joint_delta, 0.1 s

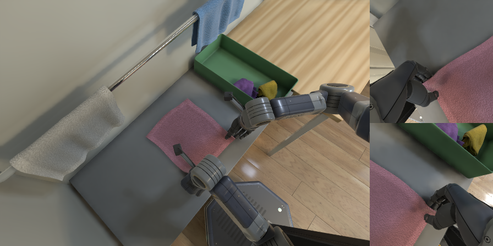R joints 55 46 -96 113 38 -102 145, 383 -134 33, 10 53 -84, 6 -85 -53, 18, tips 15 30 125, 21 64 125, 4 63 125, -12 63 121, -28 65 109. L joints -85 25 70 108 -32 -108 93, 382 64 33, 10 -53 -84, -6 -85 53, 18, tips 15 -30 124, 21 -63 125, 4 -63 125, -12 -63 122, -28 -65 109. Torso joints 559. Camera 315 171 775, 28 -28 -92, -74 -67 -3

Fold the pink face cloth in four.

R511504493506497495496508t500495500i500505500m500505500r500505500l500506500 L503493499508497496493507t500505500i500495500m500495500r500494500l500494500
